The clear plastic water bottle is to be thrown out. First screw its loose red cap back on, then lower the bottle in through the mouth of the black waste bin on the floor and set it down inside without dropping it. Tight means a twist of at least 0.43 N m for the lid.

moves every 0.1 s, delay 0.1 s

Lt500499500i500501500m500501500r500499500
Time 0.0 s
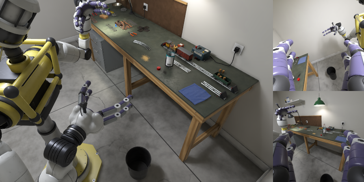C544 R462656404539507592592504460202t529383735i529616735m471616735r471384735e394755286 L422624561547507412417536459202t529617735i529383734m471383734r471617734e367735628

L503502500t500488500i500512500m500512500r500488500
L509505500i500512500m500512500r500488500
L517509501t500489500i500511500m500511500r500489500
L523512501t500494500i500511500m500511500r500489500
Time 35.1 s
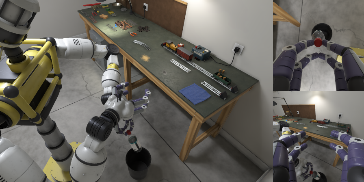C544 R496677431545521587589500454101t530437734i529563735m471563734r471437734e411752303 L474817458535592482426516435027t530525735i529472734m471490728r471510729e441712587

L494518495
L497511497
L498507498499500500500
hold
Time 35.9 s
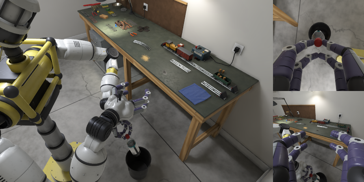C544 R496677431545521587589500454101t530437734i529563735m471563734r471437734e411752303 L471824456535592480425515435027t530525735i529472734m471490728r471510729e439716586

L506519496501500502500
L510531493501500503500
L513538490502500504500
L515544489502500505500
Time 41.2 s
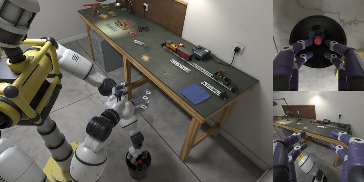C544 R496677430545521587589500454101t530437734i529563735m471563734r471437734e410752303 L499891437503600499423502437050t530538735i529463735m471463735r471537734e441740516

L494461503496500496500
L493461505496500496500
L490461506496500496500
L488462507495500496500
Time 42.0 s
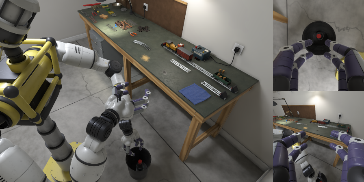C544 R496677430545521587589500454101t530437734i529563735m471563734r471437734e410752303 L490859442523596487424510436050t530538735i529463735m471463735r471537734e447725556

L476485514497500496500
L481491511498500497500
L488495507498500498500
L493499503
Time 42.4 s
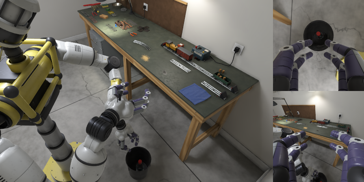C544 R496677431545521587589500454101t530437734i529563735m471563734r471437734e410752303 L482853447530594482424512436050t530538735i529463735m471463735r471537734e443725567

hold
hold
hold
hold
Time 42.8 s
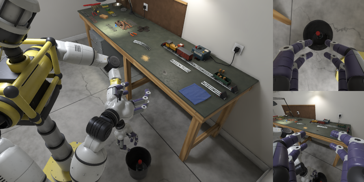C544 R496677431545521587589500454101t530437734i529563735m471563734r471437734e411752303 L482854447529594483424512436050t530538735i529463735m471463735r471537734e443725568

hold
hold
hold
hold
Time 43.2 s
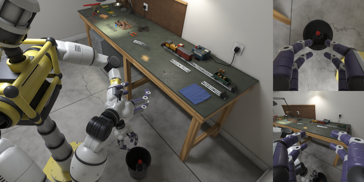C544 R496677431545521587589500454101t530437734i529563735m471563734r471437734e411752303 L482854447529594483424511436050t530538735i529463735m471463735r471537734e443725567

hold
hold
hold
hold
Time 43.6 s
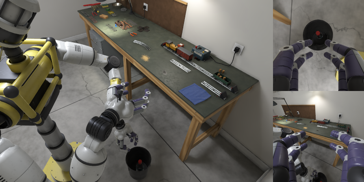C544 R496677431545521587589500454101t530437734i529563735m471563734r471437734e411752303 L482854447529594483424511436050t530538735i529463735m471463735r471537734e443725567

done
